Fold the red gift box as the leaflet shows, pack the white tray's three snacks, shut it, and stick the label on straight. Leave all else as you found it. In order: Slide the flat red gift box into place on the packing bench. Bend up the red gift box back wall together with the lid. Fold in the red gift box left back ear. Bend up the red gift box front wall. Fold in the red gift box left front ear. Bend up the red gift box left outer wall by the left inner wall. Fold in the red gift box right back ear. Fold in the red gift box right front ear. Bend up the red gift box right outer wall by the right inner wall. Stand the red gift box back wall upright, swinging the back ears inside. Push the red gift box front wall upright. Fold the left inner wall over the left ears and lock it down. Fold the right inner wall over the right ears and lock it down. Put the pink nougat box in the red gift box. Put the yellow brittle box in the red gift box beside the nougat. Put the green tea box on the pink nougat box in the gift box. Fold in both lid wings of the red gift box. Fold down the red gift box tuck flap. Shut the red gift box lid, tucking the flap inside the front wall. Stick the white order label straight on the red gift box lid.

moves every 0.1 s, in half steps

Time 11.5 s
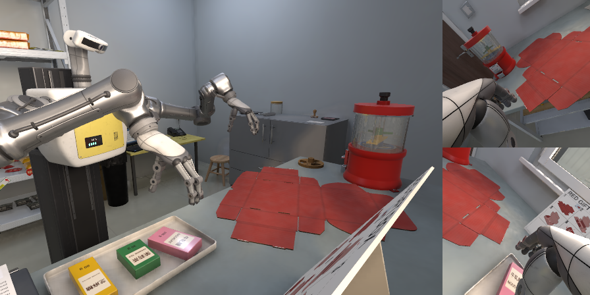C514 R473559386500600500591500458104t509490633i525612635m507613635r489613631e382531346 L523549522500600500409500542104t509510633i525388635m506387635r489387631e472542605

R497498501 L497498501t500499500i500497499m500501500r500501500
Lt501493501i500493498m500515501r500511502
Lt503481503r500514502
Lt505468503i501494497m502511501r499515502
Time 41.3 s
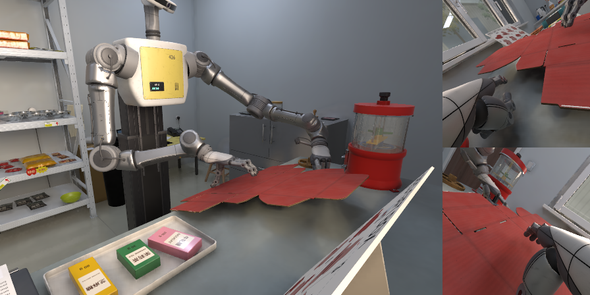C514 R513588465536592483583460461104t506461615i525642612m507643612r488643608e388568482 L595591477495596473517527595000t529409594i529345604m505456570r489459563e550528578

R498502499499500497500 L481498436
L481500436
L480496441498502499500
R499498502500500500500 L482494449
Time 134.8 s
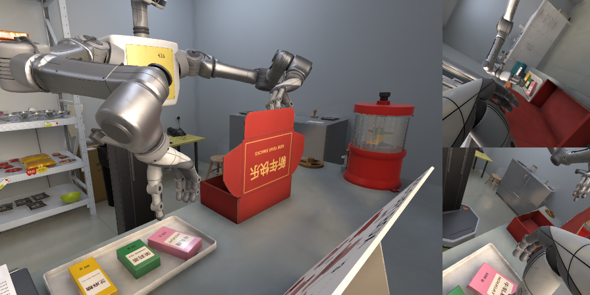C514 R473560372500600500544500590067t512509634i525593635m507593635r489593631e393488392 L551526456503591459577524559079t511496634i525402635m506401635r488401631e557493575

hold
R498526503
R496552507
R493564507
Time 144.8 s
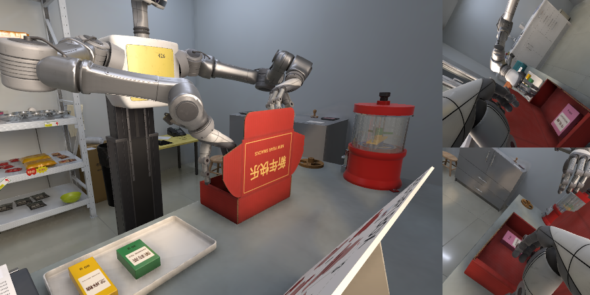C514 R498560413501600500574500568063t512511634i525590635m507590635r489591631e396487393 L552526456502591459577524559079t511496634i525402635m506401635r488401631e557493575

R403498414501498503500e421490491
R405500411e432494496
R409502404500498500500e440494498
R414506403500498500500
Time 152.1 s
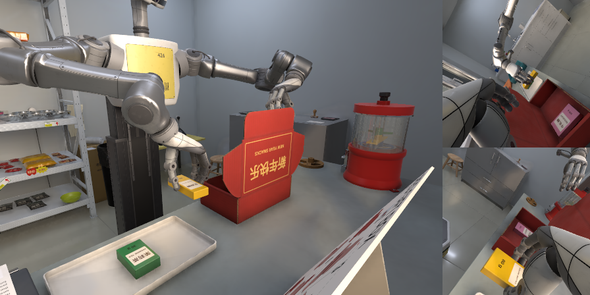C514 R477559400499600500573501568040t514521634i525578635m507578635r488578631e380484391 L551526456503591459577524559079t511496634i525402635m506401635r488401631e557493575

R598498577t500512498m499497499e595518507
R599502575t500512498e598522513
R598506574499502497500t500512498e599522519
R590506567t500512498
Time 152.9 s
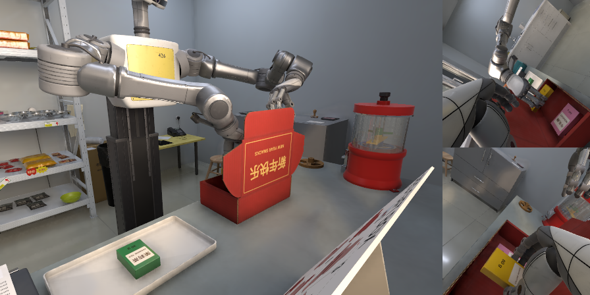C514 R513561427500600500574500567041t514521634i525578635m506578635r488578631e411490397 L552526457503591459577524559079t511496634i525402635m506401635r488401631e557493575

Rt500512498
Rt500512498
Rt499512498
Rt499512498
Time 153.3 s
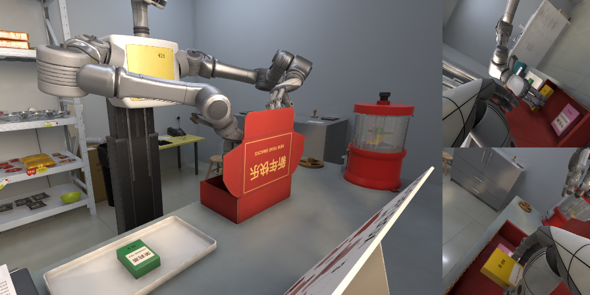C514 R513561427500600500574500567041t514521634i525578635m506578635r488578631e411490397 L552526456503591459577524559079t511496634i525402635m506401635r488401631e557493575

R497500498t499512498
Rt499512498
R497498498t499512498
Rt499512498r500498499
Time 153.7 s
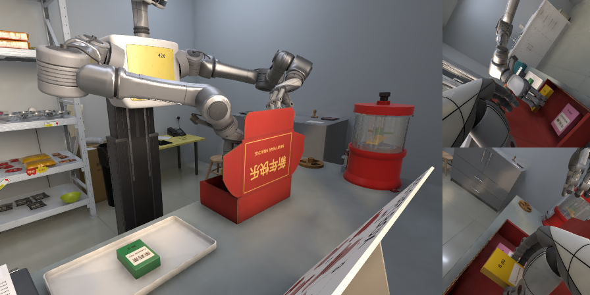C514 R513562426500600500574500567041t514521634i525578635m506578635r488578631e411490397 L552526456503591459577524559079t511496634i525402635m506401635r488401631e557493575

Rt499512498
R497502501t499512498
R501522498t499512498r500499500
R504544498t499512498
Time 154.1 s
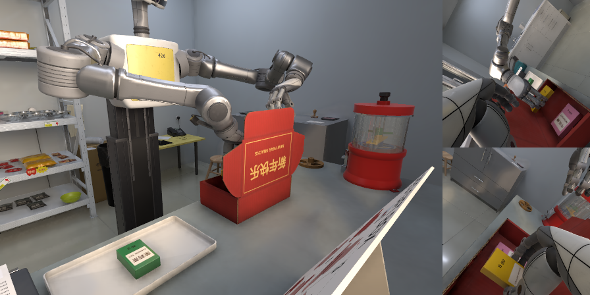C514 R513564426500600500574500567041t514521634i525578635m506578635r488577631e411491397 L552526457503591459577524559079t511496634i525402635m506401635r488401631e557493575

R504558498t499512498
R503560499500500500500t499512498e518534516
R499554502t499512498e515530514
R497546501t498512498e513528513
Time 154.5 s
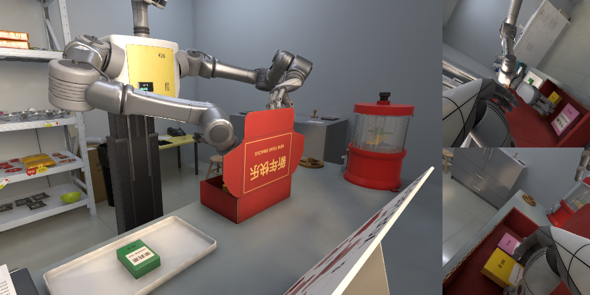C514 R514576425500600500574500567041t514521634i525578635m506578635r488578631e414498400 L552526456503591459577524559079t511496634i525402635m506401635r488401631e557493575

R496536502t498512498
R497526501t498512498
R497512501t498512498
Rt498512498
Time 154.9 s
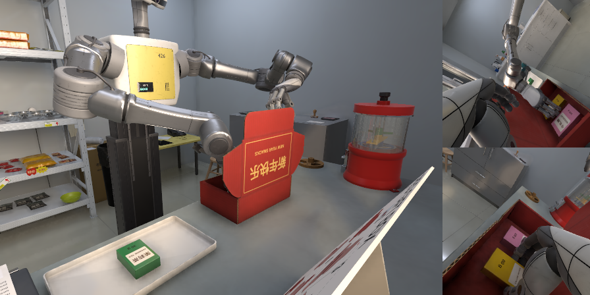C514 R514583426500600500574500567040t514521634i525578635m506578635r488578631e415502401 L552526456503591459577524559079t511496634i525402635m506401635r488401631e557493575

Rt498512498
Rt498512498m501497500
Rt498509499i500495500m500498500
Rt499503500i500498500m500499500r500499500
Rt500499500i500501500m499500500r500501500
Rm500501500
Ri500501500m500502500r500502500
Rt500500499i500501500
Rt500498500i500503500m500504500r500503500
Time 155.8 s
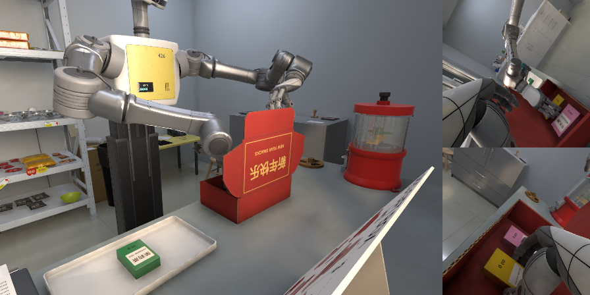C514 R514583426500600500574500567044t513519634i525579636m506579636r488579631e415502401 L552526456503591459577524559079t511496634i525402635m506401635r488401631e557493575

Rt499495500i500506500m500508500r500507500
Rt499496500m500509499
Rt500499500m500507499
Rm500505499
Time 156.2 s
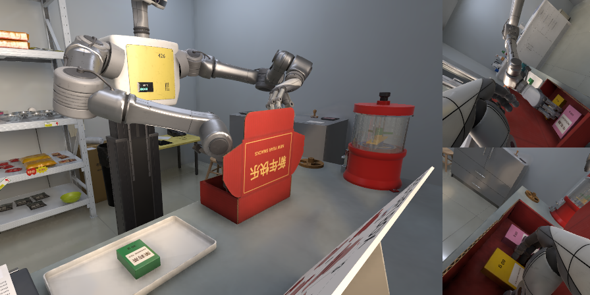C514 R514583426500600500574500567055t513515634i525585636m506587635r488586631e415502401 L552526456503591459577524559079t511496634i525402635m506401635r488401631e557493575

Ri500501500m500503500
Rm500501500
Rm500500501
R497494501m500499501
R497464501
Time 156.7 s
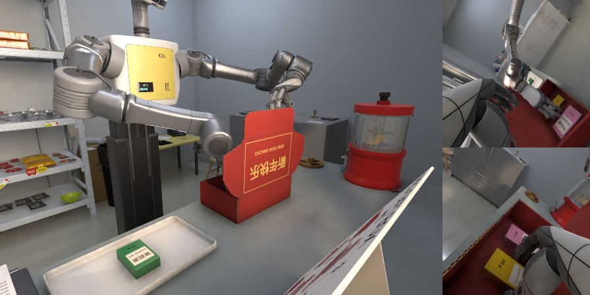C514 R514582426500600500574500567055t513516634i525586636m506589635r488586631e415502401 L552526456503591459577524559079t511496634i525402635m506401635r488401631e557493575

R497430501m500498500
R496410500m500498500
R487412494m500498500e485446482
R461432469
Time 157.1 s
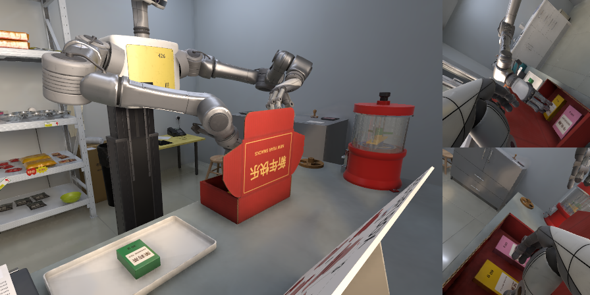C514 R513566425500600500574500567054t513516634i525586636m506587635r488586631e412492397 L552526457502591459577524559079t511496634i525402635m506401635r488401631e557493575

R430460443
R407480426502498501500
R398490421
R399494419e417486486
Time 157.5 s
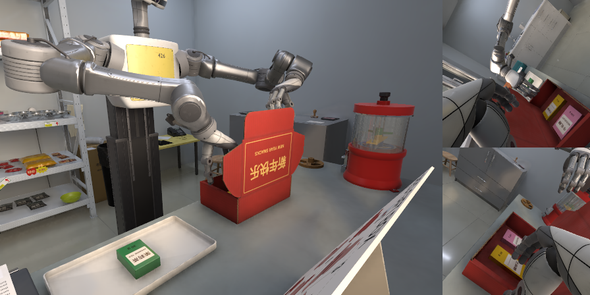C514 R496560411500600500573500568054t513516634i525586636m506586635r488586631e395488392 L552526456502591459577524559079t511496634i525402635m506401635r488401631e557493575

R403496417e424482490
R409500411499498502500
R413504404499496502500
R418508400
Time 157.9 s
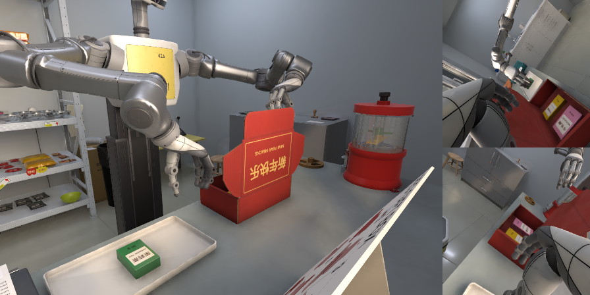C514 R479560395500600500573500569054t513516634i525586636m506586635r488586631e379485391 L551526456503591459577524559079t511496634i525402635m506401635r488401631e557494575

R424510399502496501500
R426510398e493506500
R428510399499498502500e503504499
R439506416497498501500
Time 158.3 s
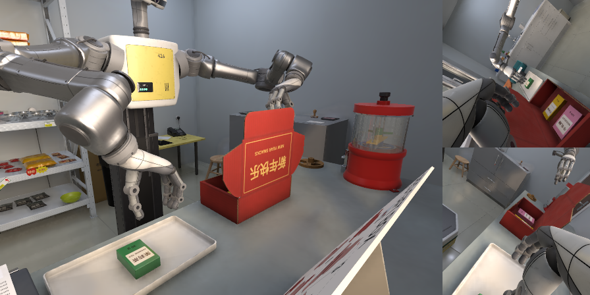C514 R462562370501600501571499570054t513516634i525586636m506586635r488586631e374486392 L551526456503591459577524559079t511496634i525402635m506401635r488401631e557493575

R452506437499498502500
R472504466
hold
hold
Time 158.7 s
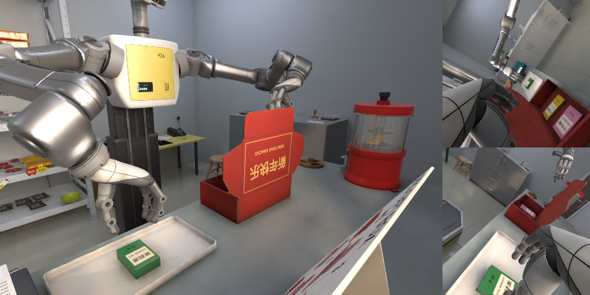C514 R455563361500600501570499571054t513516634i525586636m506586635r488586631e374487392 L551526456503591459577524559079t511496634i525402635m506401635r488401631e557493575

hold
hold
hold
R501496503
hold
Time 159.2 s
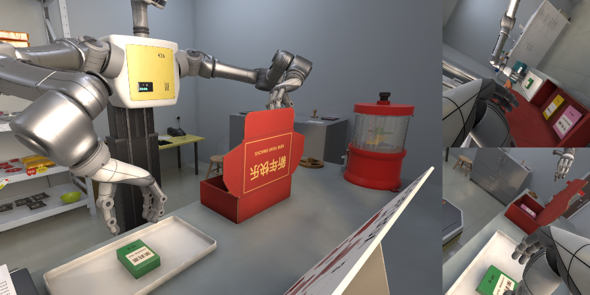C514 R455563361500600500570500571054t513516634i525586636m506586635r488586631e374487392 L551526456503591459577524559079t511496634i525402635m506401635r488401631e557493575

hold
hold
R501512503t499497500i500503500m500503500r500504500
R501524503t499494500i500506500m500506500r500506500
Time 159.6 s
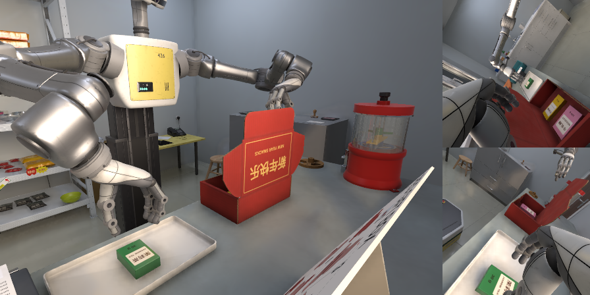C514 R455564361500600500570500571055t513515634i525586636m506587635r488587631e375488392 L551526456503591459577524559079t511496634i525402635m506401635r488401631e557493575

R499532502
R499530502
R499530502
R501530503
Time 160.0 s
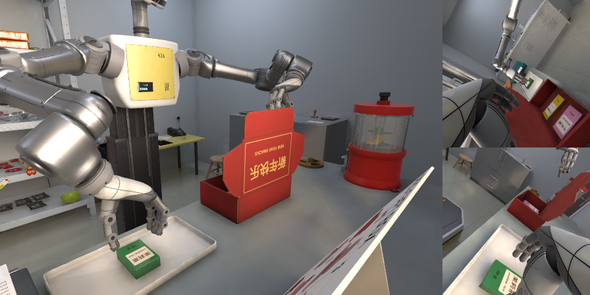C514 R456572361500600501570500571065t512510634i525592636m506592635r488592631e377492392 L551526456503591459577524559079t511496634i525402635m506401635r488401631e557493575

R501534503e524518503
R499538502
R501538503
R498536503
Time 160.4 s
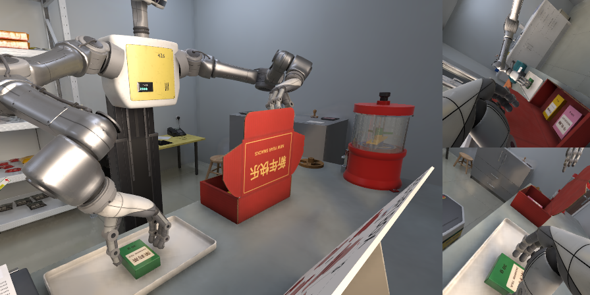C514 R456580361500600500570500571065t512510634i525592636m506592635r488592631e380496393 L551526456503591459577524559079t511496634i525402635m506401635r488401631e557493575

R498520503
R498506503
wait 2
Rt501505500i500497500m500496500r500496500
Rt501506500i500495500m500495500r500495500
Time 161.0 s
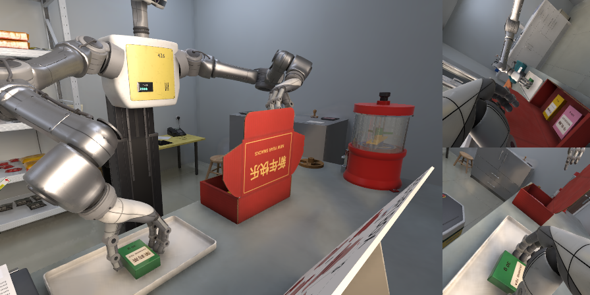C514 R456582361500600500570500571064t512511634i525591636m506591635r488591631e380498394 L551526456503591459577524559079t511496634i525402635m506401635r488401631e557493575

Rt501506500m500495500r500495500
Rt501504500i500495500m500495500r500495500
Rt501504500i500495500m500495500r500495500
Ri500495500m500495500r500495500
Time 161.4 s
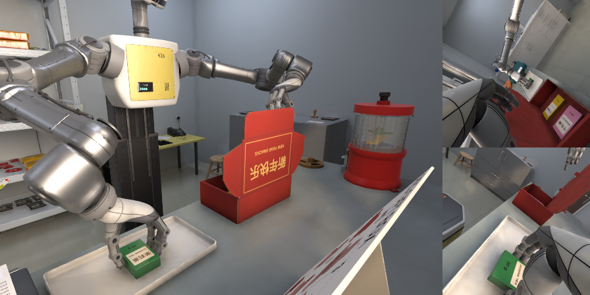C514 R456582361500600500570500571053t513516634i525585636m506585635r488585631e380498394 L551526456503591459577524559079t511496634i525402635m506401635r488401631e557493575

Rt500499500i500499500m500499500r500495500
Rt500505500i500499500r501500500
Rt501510499i500497499m500499499r500499500
Rt501514498i500494499m500497499
Rt501512498
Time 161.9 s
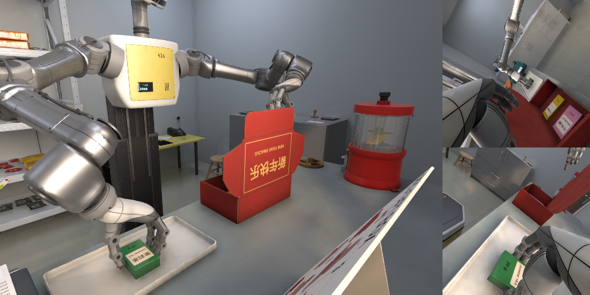C514 R456582361500600500570500571050t513518634i525584635m506584635r488583632e380498394 L551526456503591459577524559079t511496634i525402635m506401635r488401631e557493575

Rt501512498i499493499m500495499
Rt501511498
Rt501511498
Rt501512498
Rt501512499
R501480503t500512499
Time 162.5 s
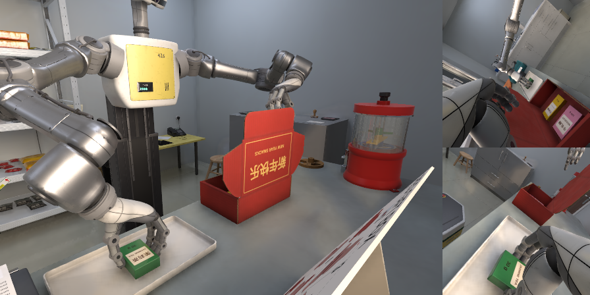C514 R456582361500600500570500571049t513518634i525583635m506583635r488583632e380498394 L551526456503591459577524559079t511496634i525402635m506401635r488401631e557493575

R500448504t500512499
R508430521t500512498
R521432553t500512498e476460493
R536444583500502500500t500512498e481462493
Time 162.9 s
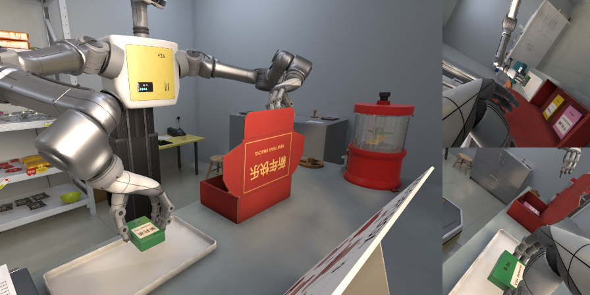C514 R459569368500600500571500571049t513518634i525583635m506583635r488583632e375491392 L551526456503591459577524559079t511496634i525402635m506401635r488401631e557493575

R546454601500504500500t500512499e486470496
R549462610501504498500t500512499e495476497
R548464609501504498500t500512499
R554468606t500512498
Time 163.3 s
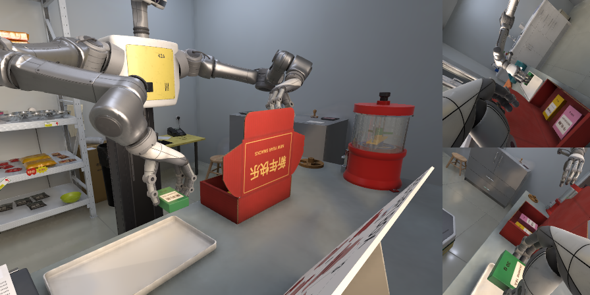C514 R469561391500600499573501569049t513518634i525583635m506583635r488583632e372484391 L551526456503591459577524559079t511496634i525402635m506401635r488401631e557494575

R565474601503502499500t500512498
R577486592503502499500t500512498
R590494583501502498500t500512498e582512501
R597500579t500512498e593514506
